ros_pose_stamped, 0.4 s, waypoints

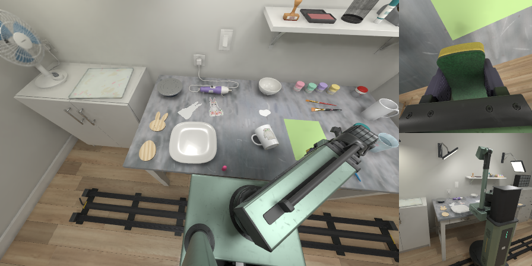R 298 -335 110, 0 0 -100, -22 -98 0, 53. Base. Head 6 59. Camera 22 176 689, 52 5 -85, 10 -100 0
pose: {position: {x: 0.2980, y: -0.3350, z: 0.1102}, orientation: {x: -0.994, y: 0.108, z: 0.001, w: 0.001}}
gripper: {position: 0.0525}
base: {forward: 0.0000, left: 0.0000, turn_left: 0.000}
head: {pan: 0.100, tilt: 1.024}

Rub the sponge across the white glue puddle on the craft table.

pose: {position: {x: 0.3804, y: -0.3044, z: 0.1101}, orientation: {x: -0.974, y: 0.225, z: 0.003, w: 0.000}}
gripper: {position: 0.0509}
base: {forward: -0.0001, left: 0.0004, turn_left: 0.000}
